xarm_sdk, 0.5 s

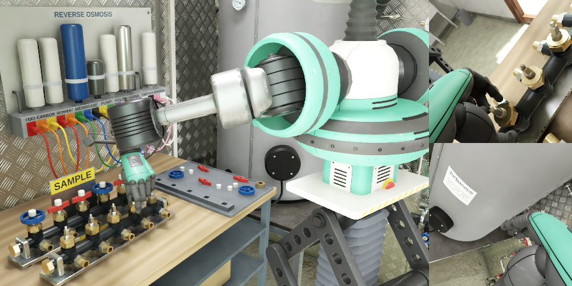R 264 -355 486, -1 0 -100, 88 -48 -1, 96, tips 15 -12 123, 21 106 124, 4 106 125, -13 107 122, -28 104 102. L 410 355 87, 0 0 -100, 100 -10 0, 30, tips 16 -16 124, 16 -78 126, 6 -45 79, -10 -40 66, -22 -39 59. Base. Camera -505 753 597, 77 -56 -32, -58 -81 1
right.set_servo_cartesian([264.4, -354.9, 486.0, -179.3, 0.1, 61.5])
right.set_gripper_position(850)
right.move_thumb(15.0, -12.0, 123.1)
right.move_index(21.1, 105.7, 124.2)
right.move_middle(4.0, 106.3, 125.3)
right.move_ring(-12.5, 106.7, 121.6)
right.move_little(-28.2, 104.4, 102.2)
left.set_servo_cartesian([409.6, 355.2, 86.6, 180.0, -0.1, 84.4])
left.set_gripper_position(267)
left.move_thumb(15.6, -16.1, 124.4)
left.move_index(15.5, -77.8, 125.7)
left.move_middle(6.1, -44.6, 79.2)
left.move_ring(-9.8, -40.2, 66.0)
left.move_little(-21.6, -39.0, 59.3)
base.move(0.0, 0.0, 0.0)

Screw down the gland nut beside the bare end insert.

right.set_servo_cartesian([264.4, -354.8, 486.0, -179.3, 0.1, 61.5])
left.set_servo_cartesian([410.2, 353.2, 87.6, 180.0, -0.1, 142.3])
left.move_thumb(15.9, -16.2, 124.4)
left.move_middle(6.1, -43.9, 75.4)
left.move_ring(-9.8, -40.2, 65.2)
left.move_little(-21.3, -39.3, 59.0)
base.move(0.1, 0.0, 0.0)
